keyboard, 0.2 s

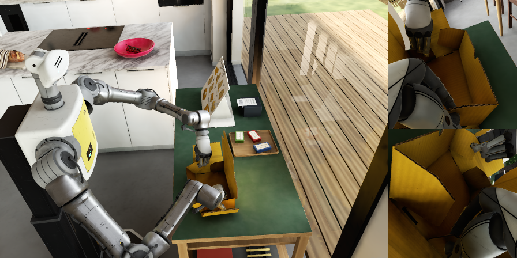R 72 1112 874, 42 91 5, -12 0 99, 0, tips 18 42 122, 20 56 122, 7 48 68, -11 46 60. L -31 1082 1099, -19 98 -3, -32 -3 95, 0, tips 18 -43 121, 20 -56 123, 7 -47 76, -11 -44 67. Base. Camera 1967, -3 61 79, 100 5 0

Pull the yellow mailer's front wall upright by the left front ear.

L> d16 f10 w2 j3 thumb 0 1 0 middle 0 0 -1 ring 0 -1 -2
